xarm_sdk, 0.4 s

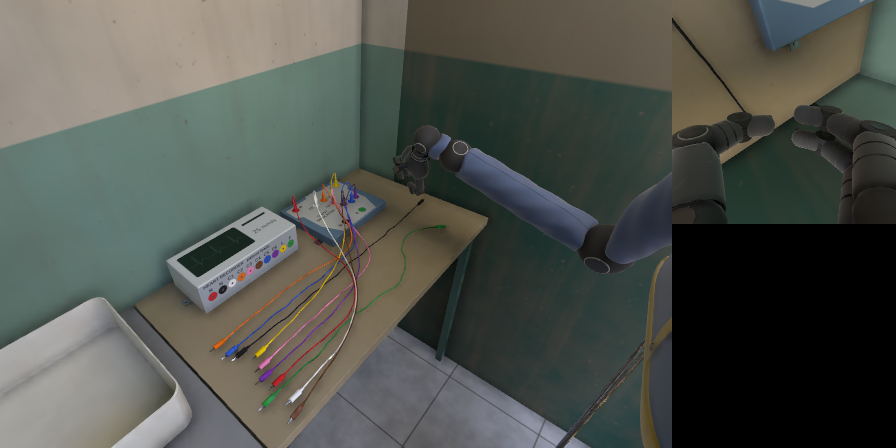R 786 -600 107, 36 -41 -83, 76 -38 52, 20, tips 0 -22 159, 15 20 160, -15 20 160. Base. Camera 309 452 778, 48 -64 -60, -81 -59 -2
arm.set_servo_cartesian([786.0, -600.2, 106.8, 148.0, 10.1, 57.0])
arm.set_gripper_position(110)
arm.move_thumb(0.0, -21.9, 158.9)
arm.move_index(15.2, 20.0, 160.2)
arm.move_middle(-15.2, 20.4, 160.1)
base.move(0.0, 0.0, 0.0)

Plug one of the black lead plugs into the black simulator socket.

arm.set_servo_cartesian([750.5, -639.5, 87.2, 163.3, 17.8, 76.3])
arm.set_gripper_position(112)
arm.move_thumb(0.0, -22.3, 159.0)
arm.move_index(15.2, 20.1, 160.1)
arm.move_middle(-15.2, 20.3, 160.2)
base.move(0.0, 0.2, 0.0)
